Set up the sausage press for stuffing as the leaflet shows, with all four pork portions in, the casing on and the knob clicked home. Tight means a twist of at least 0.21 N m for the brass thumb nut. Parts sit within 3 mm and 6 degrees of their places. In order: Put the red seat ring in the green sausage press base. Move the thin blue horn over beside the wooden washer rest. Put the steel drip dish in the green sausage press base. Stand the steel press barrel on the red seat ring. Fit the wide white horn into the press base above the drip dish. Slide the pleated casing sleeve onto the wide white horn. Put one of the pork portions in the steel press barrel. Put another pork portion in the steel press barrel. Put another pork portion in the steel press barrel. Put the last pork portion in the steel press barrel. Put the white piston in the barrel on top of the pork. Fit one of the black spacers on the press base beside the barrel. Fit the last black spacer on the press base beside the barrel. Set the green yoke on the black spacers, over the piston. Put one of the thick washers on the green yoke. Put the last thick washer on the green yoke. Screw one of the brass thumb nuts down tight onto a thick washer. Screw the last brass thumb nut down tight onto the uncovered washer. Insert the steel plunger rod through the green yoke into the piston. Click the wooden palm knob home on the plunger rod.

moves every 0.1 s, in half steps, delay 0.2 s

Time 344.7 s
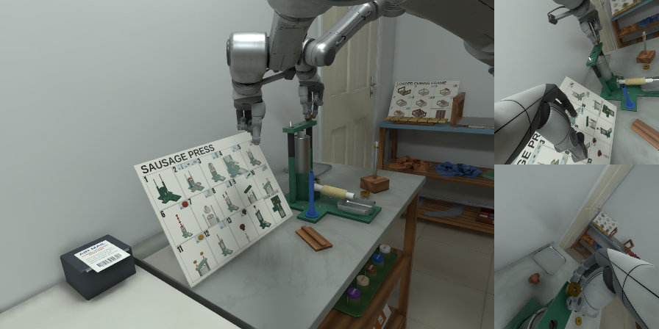C517 R549542513500600500552500585024t515530634i526570635m507570635r489546560e615455509 L502544436501600500508500400019t516474622i517425624m507453580r489456571e526471329

R503494500500492500500t500499500i500501500m500501500
R504494502500454500500
R504498502500414500500t500499500i500501500
R506500501498394501500i500501500m500501500e562480553
R507500499498388501500t500498500i500503500m500503500
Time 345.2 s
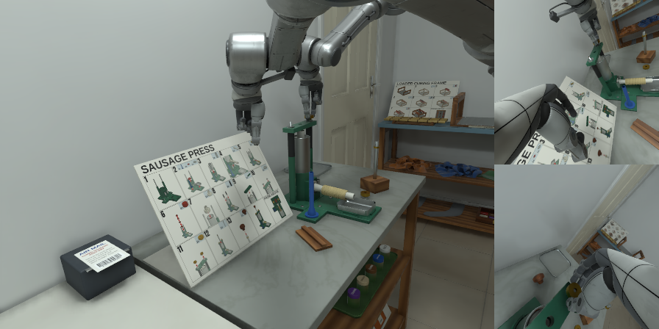C517 R549542513501600501531499595028t515527634i526571635m507571636r489546560e617454511 L501545436501600500508500400019t516474622i517425624m507453580r489456571e526471329

R504500499498388501500t499495500i500505501m500507500r500499503
R504500499498388501500t499496500r500499506e585514573
R504500499497388502500t500498500i500503501r500499507
R504498499497388502500i500502500m500501500r500499506e582524560
R506498501497388502500r500499505
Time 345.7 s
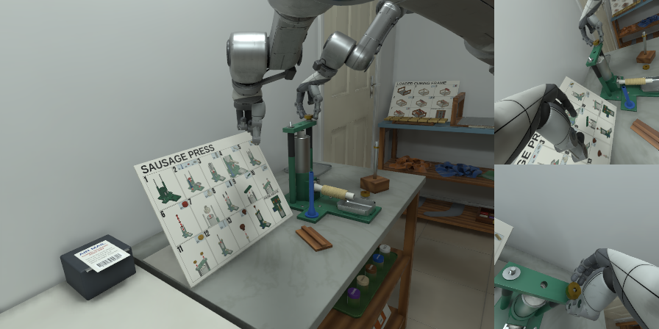C517 R549542513501600501434500575037t514523634i526576636m507578636r489545564e637451527 L502545436501600500508500400019t516474622i517425624m507453580r489456571e526471329

R504498499497394502500r500499504e546500520
R504500499497416502500
R503496500497440502500e489458470
R501496502498452501500e480460468
R500494503500458503500e490506500
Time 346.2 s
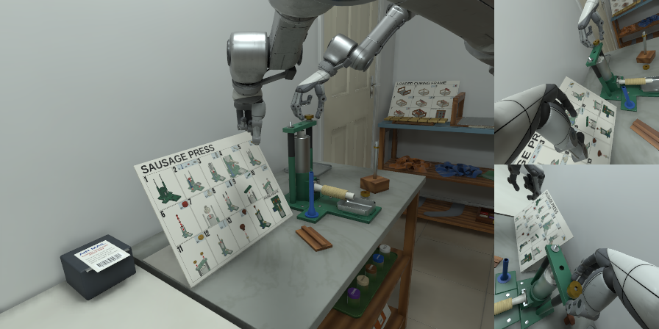C517 R550543513501600500400501495038t514523634i526577635m507578636r489544571e651452535 L502544436501600500508500400019t516474622i517425624m507453580r489456571e526471328

R501498502500456500500
R506500501499442498500
R506500501499430498500
R506498501500422500500
R503498498500408500500e450596511
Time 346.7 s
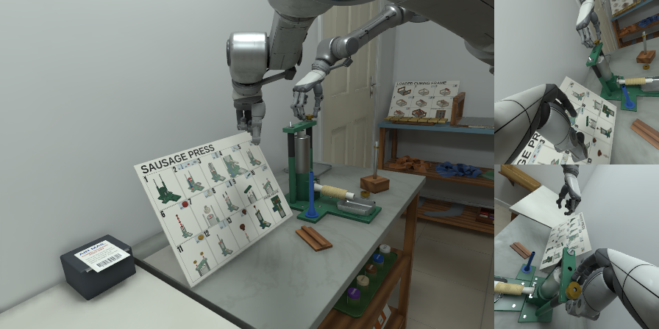C517 R549542513500600500414500449038t514523634i526578635m507578636r489544571e651458539 L502544436501600500508500400019t516474622i517425624m507453580r489456571e526471329

R502498496499406498500
R502498496499440498500
R504500499499478498500
hold
hold
